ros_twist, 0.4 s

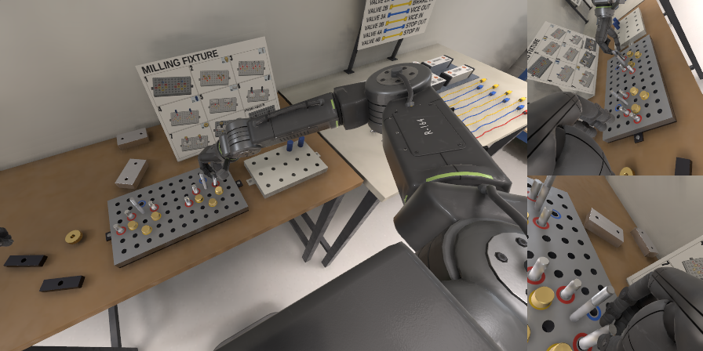R 539 -85 74, 4 3 -100, 81 58 5, 4, tips 13 31 104, 20 48 105, 5 46 105, -9 36 47, -18 35 43. L 429 338 210, 0 0 -100, -42 91 0, 81, tips 13 10 103, 18 -89 104, 3 -90 105, -11 -90 102, -24 -88 86. Base. Camera 120 -33 580, 55 -28 -79, -45 -89 0

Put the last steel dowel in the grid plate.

right_twist: {linear: {x: -0.001, y: 0.002, z: -0.019}, angular: {x: 0.00, y: 0.00, z: 0.00}}
right_gripper: {position: 0.000}
right_thumb: {thumb_x: 0.000, thumb_y: 0.000, thumb_z: 0.000}
right_index: {index_x: 0.000, index_y: 0.000, index_z: 0.000}
right_middle: {middle_x: 0.000, middle_y: 0.000, middle_z: 0.000}
right_ring: {ring_x: 0.000, ring_y: 0.000, ring_z: 0.000}
right_little: {little_x: 0.000, little_y: 0.000, little_z: 0.000}
left_twist: {linear: {x: 0.000, y: 0.000, z: 0.000}, angular: {x: 0.00, y: 0.00, z: 0.00}}
left_gripper: {position: 0.081}
left_thumb: {thumb_x: 0.000, thumb_y: 0.000, thumb_z: 0.000}
left_index: {index_x: 0.000, index_y: 0.000, index_z: 0.000}
left_middle: {middle_x: 0.000, middle_y: 0.000, middle_z: 0.000}
left_ring: {ring_x: 0.000, ring_y: 0.000, ring_z: 0.000}
left_little: {little_x: 0.000, little_y: 0.000, little_z: 0.000}
cmd_vel: {linear: {x: 0.000, y: 0.000}, angular: {z: 0.000}}
